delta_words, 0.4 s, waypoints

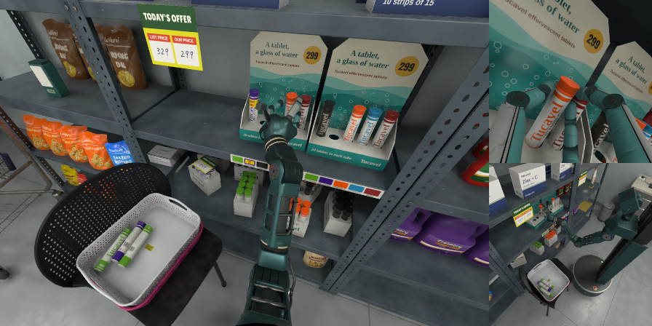R 149 304 591, 48 -27 83, 87 0 -50, 26, tips 0 -33 158, 15 8 154, -12 7 152. Base. Head 9 43. Camera 851, 0 68 74, 100 0 0

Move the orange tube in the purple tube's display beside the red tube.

R right 2 down 7 away 4 tipnear 2 tipleft 1 close 14t500508498i500500500m503498499
